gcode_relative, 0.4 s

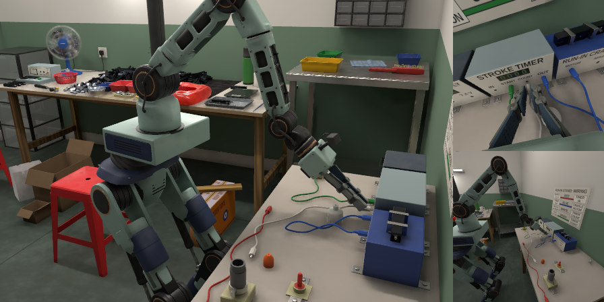R 639 79 836, 74 13 -66, 17 -99 0, 12. Camera 906 -906 1359, -53 77 -36, 83 56 -2

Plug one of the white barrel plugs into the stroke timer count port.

G91 G1 X11.9 Y1.7 Z1.0 A0.1 B-0.6 C0.0 S0.1
